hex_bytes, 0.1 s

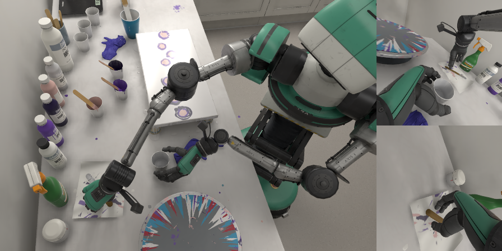R -211 875 240, -3 94 33, -78 18 -60, 30, tips 15 24 124, 25 70 126, 7 68 125, -10 42 60, -22 40 54. L -31 845 364, -86 47 20, 22 -1 97, 77, tips 15 -1 124, 21 -93 126, 4 -93 126, -12 -91 122, -27 -97 106. Camera 901, 6 85 52, 100 -7 0

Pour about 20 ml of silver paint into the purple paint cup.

7EE7E87AE8008008005EB7FF7AE8018048468008028407F780180C7FD7F480B800800800800800800800207800800800800800800800800800800800800800800800
